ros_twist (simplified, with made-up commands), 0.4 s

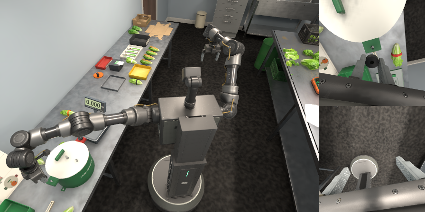R 564 -285 363, 0 0 -100, 0 -100 0, 110. L -234 795 227, 0 0 -100, -77 -64 0, 29. Base. Camera -646 267 1146, 68 -9 -73, -11 -99 2

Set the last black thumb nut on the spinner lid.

right_twist: {linear: {x: 0.000, y: 0.000, z: 0.000}, angular: {x: 0.00, y: 0.00, z: 0.00}}
right_gripper: {position: 0.110}
left_twist: {linear: {x: 0.013, y: -0.020, z: -0.068}, angular: {x: 0.00, y: 0.00, z: 0.01}}
left_gripper: {position: 0.000}
cmd_vel: {linear: {x: 0.000, y: 0.000}, angular: {z: 0.000}}
